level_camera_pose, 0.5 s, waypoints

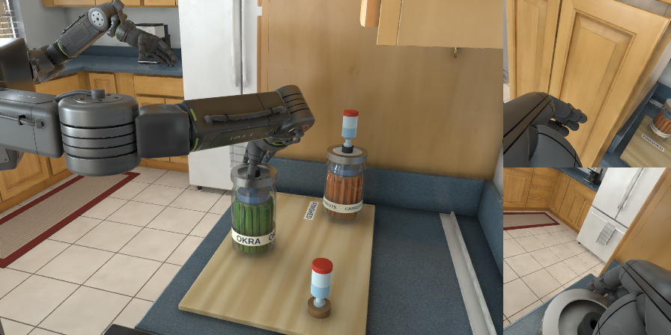R -7 320 762, -30 95 11, -2 -12 99, 81, tips 13 -11 103, 18 88 104, 4 91 105, -10 89 102, -24 85 88. L -263 149 1177, 42 60 -68, -79 -13 -60, 81, tips 13 10 103, 18 -89 104, 3 -89 105, -11 -90 102, -24 -88 86. Base. Camera 509, 0 38 93, 100 0 0
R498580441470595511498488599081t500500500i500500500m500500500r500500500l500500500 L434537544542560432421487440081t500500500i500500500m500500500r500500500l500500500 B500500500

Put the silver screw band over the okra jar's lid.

R499581442486595528568489573073t500506501i500496501m499497500
